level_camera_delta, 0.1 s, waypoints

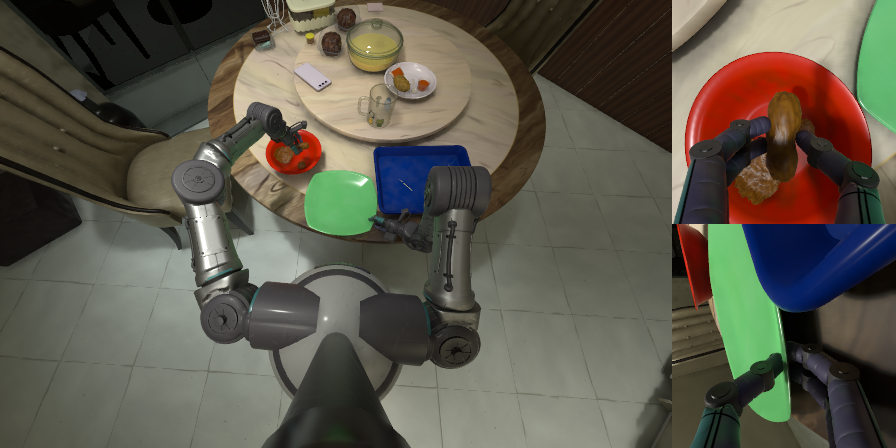R 110 636 259, -70 53 49, 49 84 -21, 0, tips 0 -4 95, 8 4 96, -8 4 96. L -113 556 474, 32 90 30, 21 24 -95, 15, tips 0 13 96, 8 -13 96, -8 -13 96. Camera 1415, 0 93 36, 100 0 0

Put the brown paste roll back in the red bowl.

R499499500t500529474i500474480m500474479 L485505518501486498498t500499500i500501500m500501500
